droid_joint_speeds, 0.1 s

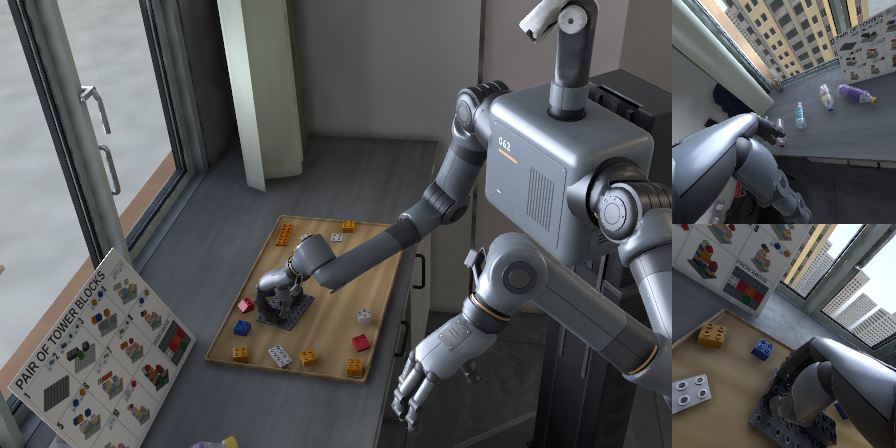R joints 1 20 -13 90 -16 -67 70, 540 -372 41, 5 -1 -100, 66 -75 4, 25, tips 17 26 123, 25 68 125, 6 68 124, -14 43 56. L joints 17 62 7 131 58 -97 36, 511 326 424, 0 0 -100, -100 0 0, 96, tips 17 13 122, 29 -106 123, 6 -107 125, -18 -107 121. Torso joints 735. Base. Camera 899 954 1240, -31 -76 -58, -91 42 -7

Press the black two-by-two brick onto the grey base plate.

[0.01, 0.00, 0.00, -0.02, -0.01, 0.01, 0.01, 0.89, -0.016, -0.001, 0.009, 0.000, 0.000, 0.000, 0.000, 0.000, 0.000, 0.000, 0.000, 0.000, 0.00, 0.00, 0.00, 0.00, 0.00, 0.00, 0.00, 0.00, 0.000, 0.000, 0.000, 0.000, 0.000, 0.000, 0.000, 0.000, 0.000, 0.000, 0.000, 0.000, 0.000, 0.000, 0.000, 0.00]
